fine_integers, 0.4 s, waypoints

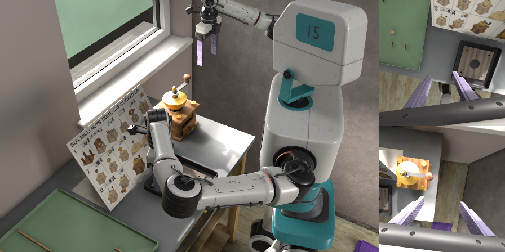R 430 -485 304, 0 0 -100, -32 -95 0, 100. L 450 139 197, 0 0 -100, 5 -100 0, 61. Base. Camera 140 1009 1215, 18 -74 -65, -97 -24 0
42976,-48489,30440,30971,-5119,22,9974,44973,13920,19738,31383,844,-27,6080,0,0,0

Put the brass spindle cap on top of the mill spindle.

done
